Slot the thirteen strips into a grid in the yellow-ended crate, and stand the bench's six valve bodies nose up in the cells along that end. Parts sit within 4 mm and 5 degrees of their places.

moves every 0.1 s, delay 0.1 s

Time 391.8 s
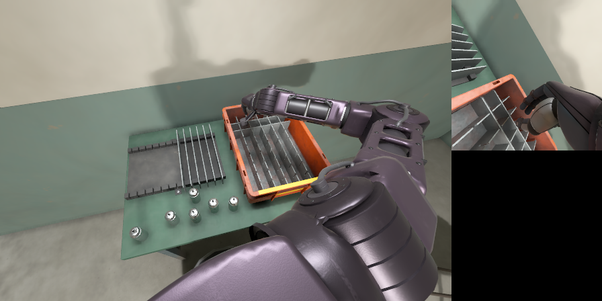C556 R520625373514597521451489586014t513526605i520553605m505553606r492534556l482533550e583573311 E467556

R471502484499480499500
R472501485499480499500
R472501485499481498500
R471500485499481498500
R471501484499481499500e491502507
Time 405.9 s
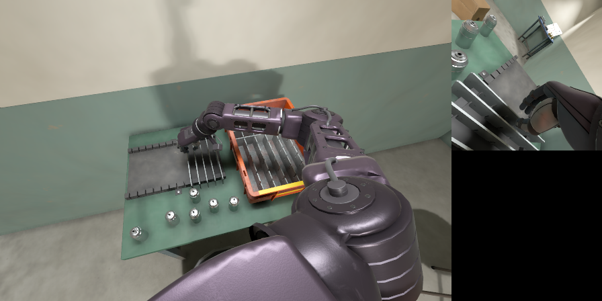C556 R466639344496598520402500480014t513526605i520552605m506553605r492534555l482532550e552588323 E467556

hold
R500500499
hold
hold
hold
R500505499
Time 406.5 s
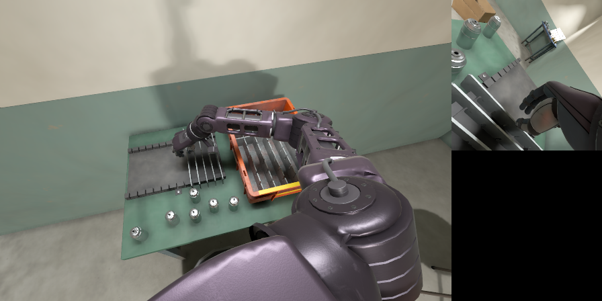C556 R464641343495598520403500477014t513526605i520552605m506553605r492534555l482532550e551589323 E467556

R500512499
R499518499
R498521499
R498520500
R499516499
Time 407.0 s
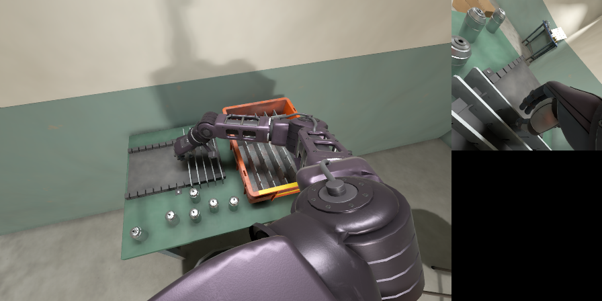C556 R464649343495598520403500477014t513526605i520552605m506553605r492534555l482532550e549592321 E467556

R500509499
R500502499
hold
Rt500506500i500495500m499494500
hold
Rt500506500i500494500m500494500
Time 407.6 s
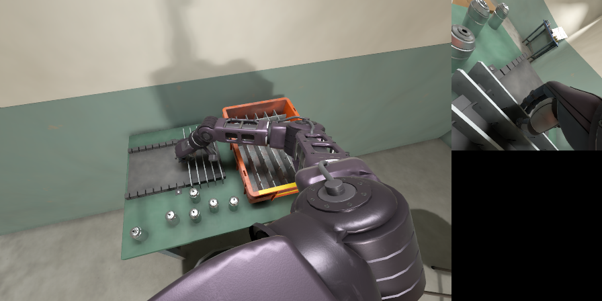C556 R464652343495598520403500477009t513528605i520550606m505550606r492534555l482532550e549593321 E467556

Rt500506500i500494500m500494500
R500498499t500505500i500494500m500494500
R499490499t500502499i500498499m500499499e502493504
R499478499t501507497i499497498m500498498r500500499l500501499
R499463499t501511496i498497498m500497497r500500497l501500498
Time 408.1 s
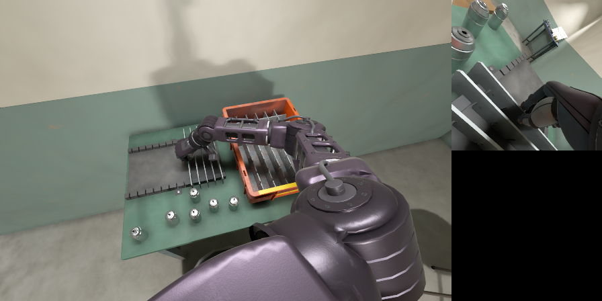C556 R464649343495598521403500477000t513532605i520544606m505545606r492534555l482532550e550591322 E467556

R500451499t501511496i499499498
R503447499t502513496i500498499m499494498l501500498
R506447500i500496498r500500498l501500498
R513457502500505500500t501511497i499494498r500500498
R520470503500510500500t501510497r500500498l500500498
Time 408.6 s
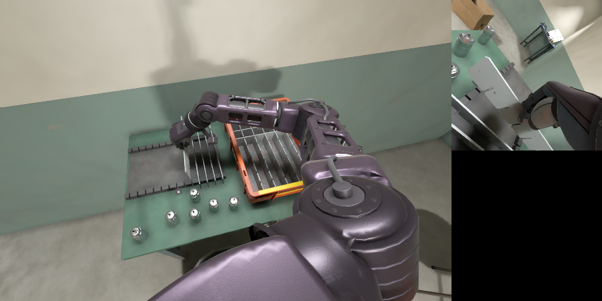C556 R466624344495598521402500478000t513534605i521545606m505545606r492534552l483533547e555580326 E467556

R525481504501515501500
R527489505501518501500r500500498l500500498
R530495506501519501500
R532498506501518500500
R533500507501518500500t501511496r500501498l500501499
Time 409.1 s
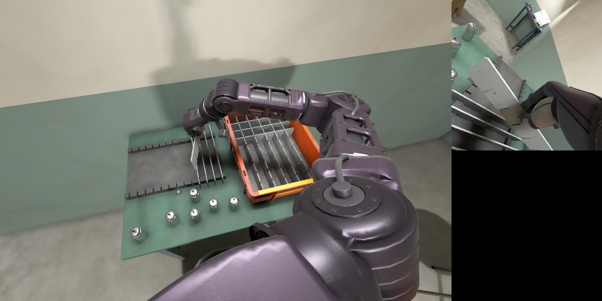C556 R480617347500597523400499507000t513533605i520544606m505545606r492534549l482533544e569575321 E467556

R534500507502519501500
R535500507502519501500
R534500507501519500500
R533500507501519500500
R533500507501518500500
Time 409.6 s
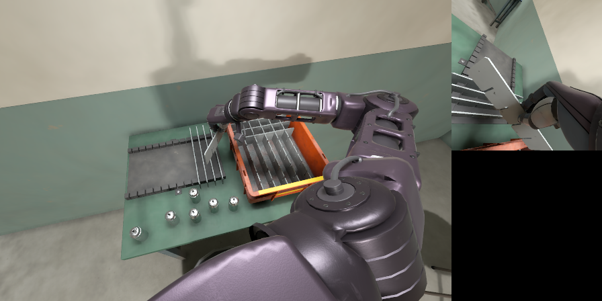C556 R499617351507597524409497541000t513534605i520544606m505545606r492535548l482534543e582567314 E467556

R534499507502518501500
R535500507502519501500
R534500507501519500500
R533500507501519500500
R534500507501519500500
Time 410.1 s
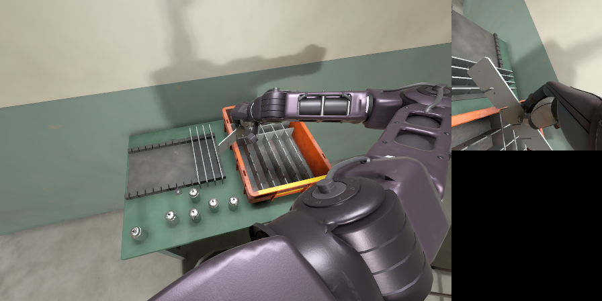C556 R517617355514596522427495568000t513534605i520544606m505545606r492535548l482534543e590557308 E467556

R534500507501519501500
R534500508501519501500
R532500507501518500500
R525500506501514500500
R517499504501510500500
